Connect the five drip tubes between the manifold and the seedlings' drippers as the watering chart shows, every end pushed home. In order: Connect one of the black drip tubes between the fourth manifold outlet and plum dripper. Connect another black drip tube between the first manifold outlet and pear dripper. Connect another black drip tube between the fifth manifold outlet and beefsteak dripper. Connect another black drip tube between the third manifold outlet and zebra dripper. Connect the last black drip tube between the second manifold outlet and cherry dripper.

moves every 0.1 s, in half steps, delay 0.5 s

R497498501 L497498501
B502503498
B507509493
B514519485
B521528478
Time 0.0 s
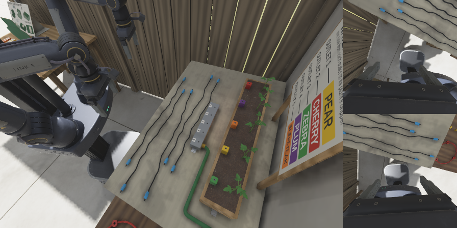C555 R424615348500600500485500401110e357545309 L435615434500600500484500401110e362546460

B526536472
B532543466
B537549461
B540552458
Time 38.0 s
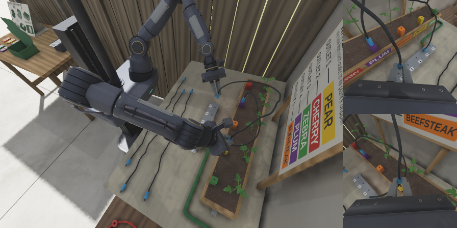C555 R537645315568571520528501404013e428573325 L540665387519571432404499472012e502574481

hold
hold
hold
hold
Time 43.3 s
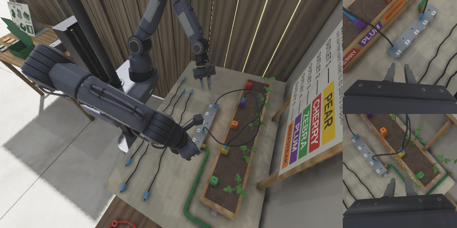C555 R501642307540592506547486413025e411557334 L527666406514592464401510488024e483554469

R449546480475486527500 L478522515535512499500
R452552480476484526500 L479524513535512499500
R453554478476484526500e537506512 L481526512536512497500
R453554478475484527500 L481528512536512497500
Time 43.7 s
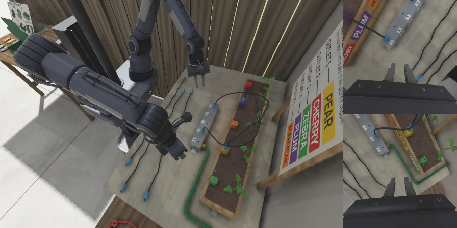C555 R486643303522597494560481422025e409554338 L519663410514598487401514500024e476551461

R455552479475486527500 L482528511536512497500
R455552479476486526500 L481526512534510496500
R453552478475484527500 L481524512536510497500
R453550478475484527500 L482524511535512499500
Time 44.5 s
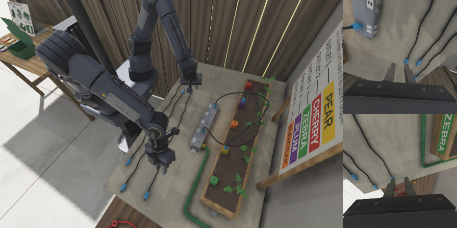C555 R466665293490592462582486444025e423557342 L511673415519592534403511523024e476557434

R470530488484490516500 L489514507522508498500
R479520493489492512500 L491510504516506500500
R489510496493496508500 L494506503510502499500
R496504500
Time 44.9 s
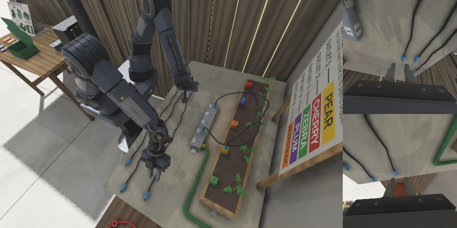C555 R457675288478580445589494455025e437563347 L508679417524581554406505534024e475565420

L499500502500500500500
L499498502
hold
hold
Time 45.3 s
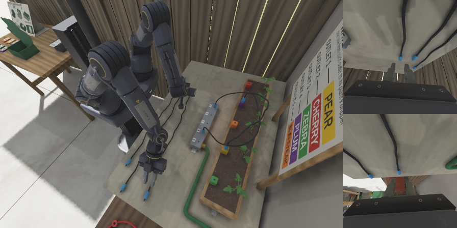C555 R451682286474572435593500462025e445569350 L506682418527571565408500539024e473570413

hold
R501498503
hold
hold
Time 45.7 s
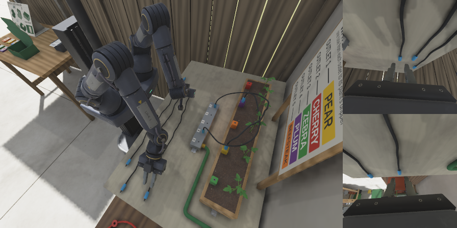C555 R451682285473571435593500462025e445569350 L506682418528571565408500539024e473570413

hold
R494506494498500499500 L503506511
R490514485 L507514520
R486522476 L511524529
R485526471 L512530535500498500500
R484528472 L511530534
R487526479 L507528527
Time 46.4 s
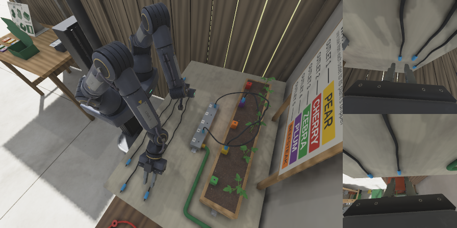C555 R452682286473571435593500462025e446570350 L506682418528571565408500539024e473571413

R492522486 L506524517
R496520491 L505520512
R497516494 L502516508
R498510496 L501510507
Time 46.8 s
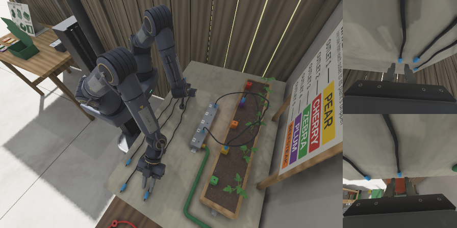C555 R449687280473571435593500462025e448575347 L508687424527571565407500538024e477574412

R498504499 L500506504
hold
R497500501499498502475 L501502503500500500476
hold
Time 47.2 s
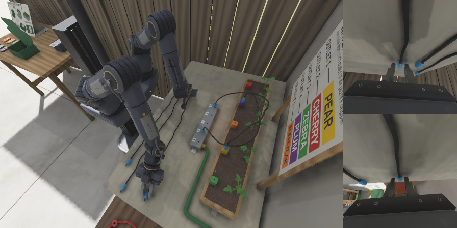C555 R447692277473571435593500462025e451579345 L509692428527571566407500538024e479577410

R497500501500500500500
hold
R500500500
hold
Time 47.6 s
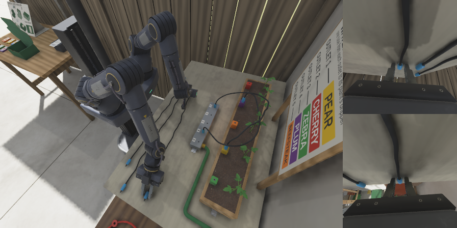C555 R447693276473571435593500462025e451580345 L510693428527571566407500538024e479577410

L499500502
R501492503502502497500 L499494502496498500500
R502482504506502494500 L497484501493498501500
R502466508509506492500 L497468498487496502500
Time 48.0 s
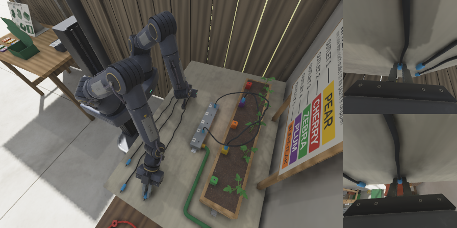C555 R447693277473571434593500463013e451580345 L510693428527571566407500538013e479577410

R505452512514508487500 L496454495480494503500
R507440516519512483500 L495442493475490504500
R510432519521514480500 L493434489470488504500
R516430525525516477500 L491432483469488503500
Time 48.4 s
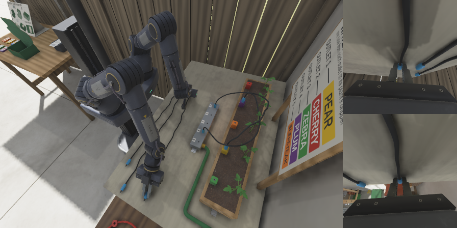C555 R447692277474572435592499462013e449578344 L510692428526572565407501537012e479575412

R521430532526516475500 L490432481468488505500
R529432537525516477500 L484434475469488506500
R540430539525516477500 L482434467468488505500
R547430538526516478500 L480432463466486504500
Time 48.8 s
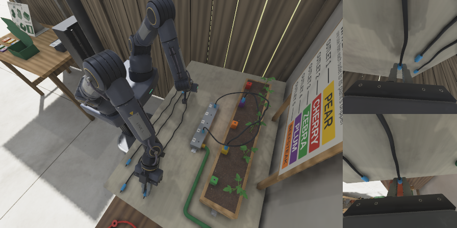C555 R449682279478581445589495455013e433565339 L509682426522581554405504532012e478562426

R547432534525516477500 L480436463468486505500
R551432531526518475500 L482434460468488505500
R552432530525518477500 L485434457468488505500
R555432529525518477500 L495432451466486504500
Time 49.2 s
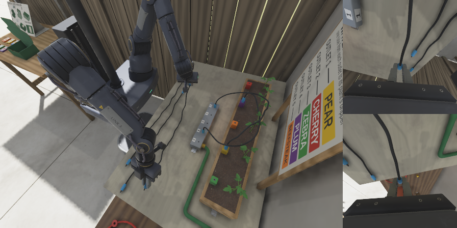C555 R454668285487592463582489444013e415556338 L506668421515592535403507522012e473552446

R550434529525516477500 L507436447468486505500
R550434526525516477500 L521438438468486505500
R553432528525518477500 L535434430468486505500
R551436527523518476500 L546438427467486502500
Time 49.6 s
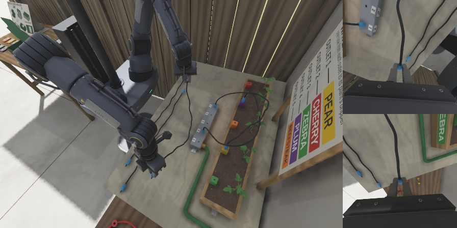C555 R465653292500598481572487432013e408553337 L503654413510599514401508511012e467547460

R551438527523518476500 L552440424467486502500
R549448528523518476500 L552450424467486502500
R549456528522518473500 L554456421465486501500
R547468527522518473500 L552470424466488499500
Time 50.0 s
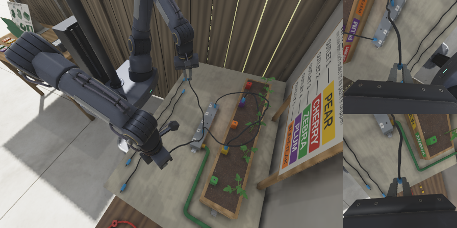C555 R476639298514599497561489422013e405553337 L505641401506599491400506499012e466546466

R547478527520516472500 L552480424465486496500
R548488529520516472500 L553488422465486496500
R544494532520516472500 L557492424464486498500
R537496528518516476500 L561496429469488498500
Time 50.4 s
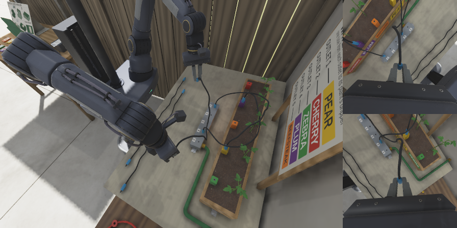C555 R487628303531594510548493413013e403553337 L516629384506595469401503488012e471548463

R531500527515514478500 L567500430472490496500
R520512525510508483500 L572506435480494495500
R515528527505504487500 L576514444486496497500
R512550528 L568524458
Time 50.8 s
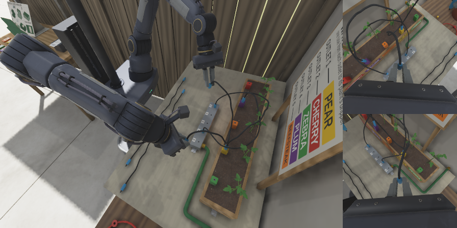C555 R497624309551584518536499407013e402553336 L527625368511585448402499478012e477552458

R511568534499500497500 L557534468495500497500
R511584541499500497500 L540542479498500496500
R511594545498500496500 L524546491499498495500
R513594546498500496500 L506544497
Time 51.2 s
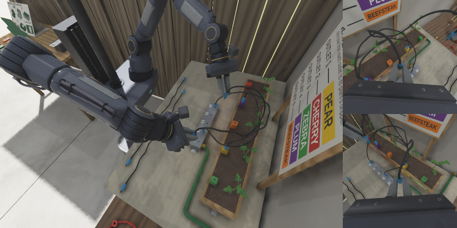C555 R503626314564574521529503404013e401554334 L542626353516574435404497472012e488560450

R513594546 L500544500498500496500
R512588544499500497500 L497544501
R511580541 L498540503
R509566533499502497500 L496532502499500497500
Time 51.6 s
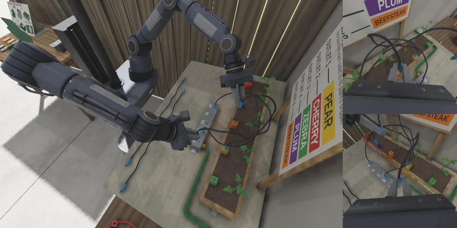C555 R506641321566572521528502404013e405558330 L553634347518572433404497472012e495568444

R507552527 L498524503
R503538520498500499500 L498516503
R502522513 L499510502
R501510507
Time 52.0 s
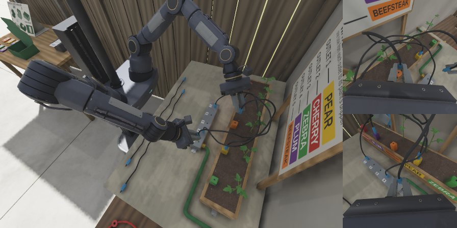C555 R509660330567571520528501404013e412567321 L554643346519571432404499472012e498571444

hold
hold
hold
R499506502 L497508501
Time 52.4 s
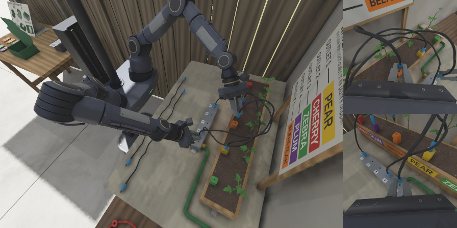C555 R511671335568571520528500404013e416574316 L553648347520571432404500472012e499573444

R499516502 L497518501
R499528502 L498530499
R499532502 L500532500
R499528502 L499528502
R498520503 L497522501
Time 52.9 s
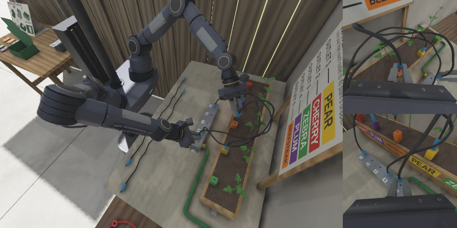C555 R511672335568571520528500404013e416575315 L553649346520571432404500472012e500573443

R498518503 L497518501
R497518501 L499518502
R499518502 L499516502
R499520502 L499520502
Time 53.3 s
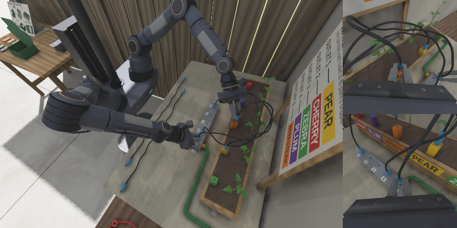C555 R511678335568571520528500404013e417581312 L553655346520571432404500472012e502576443

R499522502 L499524502
R500524500 L499526502
L499522502
R499510502 L499512502
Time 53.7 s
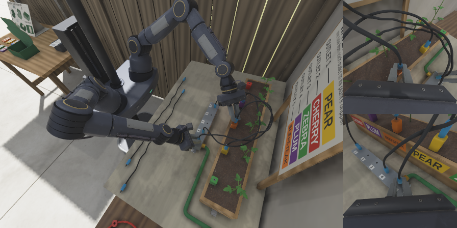C555 R511681335568571520528499404013e418585309 L553659346520570432404500472012e503578443

R499504502 L499504502
R499500502 L499500502
hold
hold
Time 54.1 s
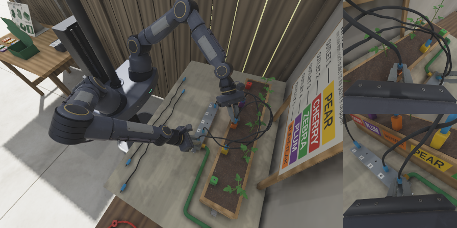C555 R511683335569570520528499404013e417588308 L553661346521570431404500471013e504580443

R499500502500500500512 L499500502500500500512
hold
hold
hold
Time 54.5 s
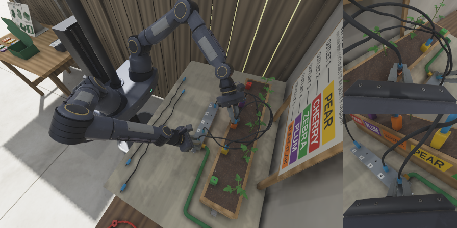C555 R511683335568571520528500404013e418587309 L553661346520570432404500472012e504580443

hold
hold
hold
hold
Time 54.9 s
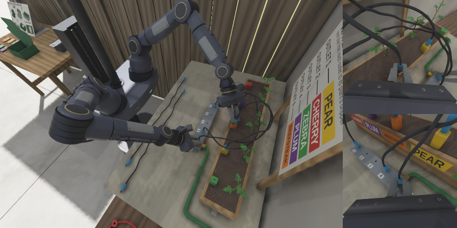C555 R511683335568570520528500404013e417587308 L553661346520570432404500472012e504580443

hold
Le506506506
R496494500499500502500 L495492509501500498500
R489488499 L495484518503502499500
R479478497496498502500 L491468532505502499500
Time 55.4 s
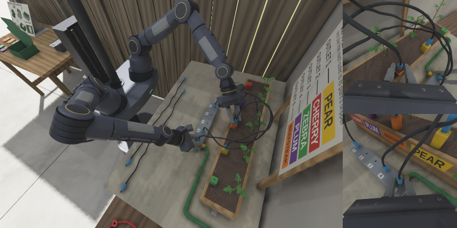C555 R511683335568571520528500404025e418587308 L553661346520570432404500472024e504579443

R470470492494496506500 L487456543509502500500
R462462490492496509500 L480444555512504500500
R456458489491496511500 L476440562514506499500
R448460486488492514500e491422568 L470444566517508498500
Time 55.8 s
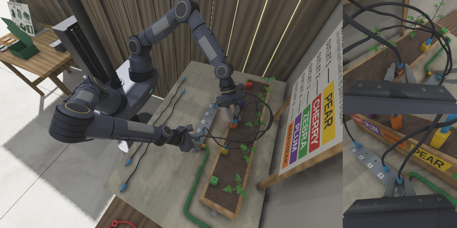C555 R510682335567571520528500404025e417585309 L553659347520571432404501472024e504578444

R443464483486490517500 L463456564522508498500
R436468482484490521500 L454470561527510497500
R430474478482488524500 L447484557531512497500
R424476475478486527500 L440492558534514496500
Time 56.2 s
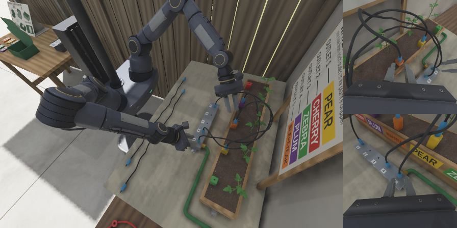C555 R503675333563576518531496405025e414572317 L549649358519576438403503475024e497568451

R423478474477488528500 L438496557536514497500
R423478474476488530500 L439496555536512497500
R422478472476486530500 L439496555537514496500
R424484473476486530500 L441502556537514496500
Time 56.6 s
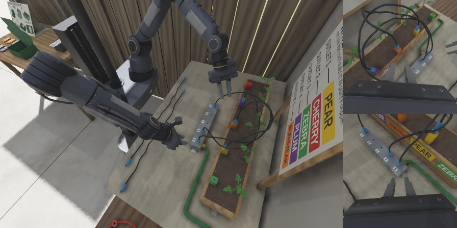C555 R490669329550586513539491408025e412558333 L541642371516586451402509483024e487558455

R426490472477486528500 L442508554536514497500
R432500470477486528500 L446522550536512497500
R434510470476486530500 L452532548539514497500
R440522468476486530500 L454546548539514497500
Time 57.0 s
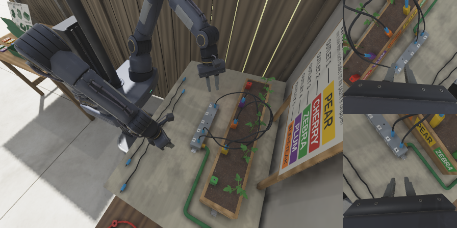C555 R474664323531595502550485415025e408550345 L528641383515595472401515495024e477552456

R445526467477486528500e549506528 L458552545536512497500
R444530466477486528500e559510529 L456558544536514497500
R445528467475486527500 L460556542534514496500
R444528466475486527500 L459556543534514496500
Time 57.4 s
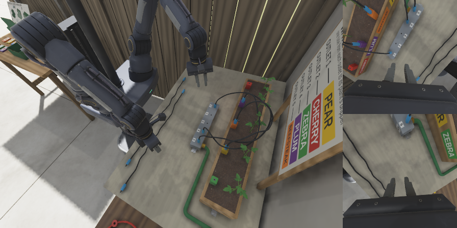C555 R459664317512599488561483423025e408547351 L517645393516599497402517509024e472549454

R445526467477486528500 L459554543534512496500
R445526467477488528500 L459554543536512497500
R447526468477488528500 L460554542536514497500
R448526466478486527500 L460552542534514496500
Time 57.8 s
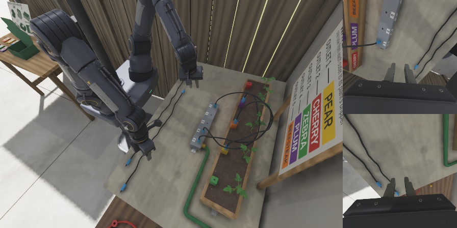C555 R448670310494596473572485432025e418549357 L509657402520596520404515523024e471551445

R447524468478486527500 L460550542534512496500e482538418
R452522471479488525500 L465546538531512497500
R459518475481490521500 L471540532527510497500
R469514482487492515500 L477530524520508497500
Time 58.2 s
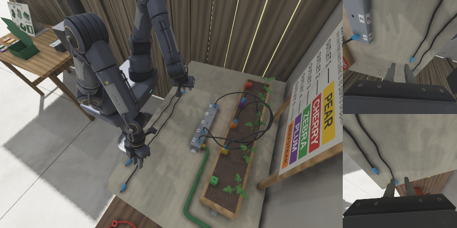C555 R437676303479587456580490441025e435556364 L501669411525587542407509535024e470555432

R478508490490494510500 L483520518514506499500
R489502496494496506500 L490510510
R496500500 L495504504503500499500
hold
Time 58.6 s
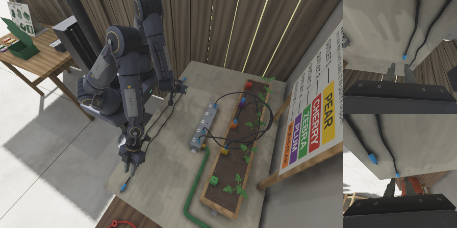C555 R427681296469575442586497450025e454572374 L494679419531575558411503545024e466563416

hold
R494506494 L502506508
R488514484 L508514518
R483524474 L514524529
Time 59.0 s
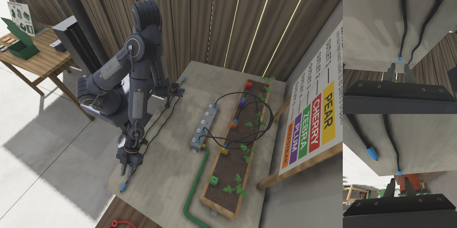C555 R424682294467571438588500453025e460580379 L491682421533571562412500547024e465567411

R483528470500498500500 L514528531500498500500
R484528472 L513528530
R486524480 L509526524
R489522487 L506524517
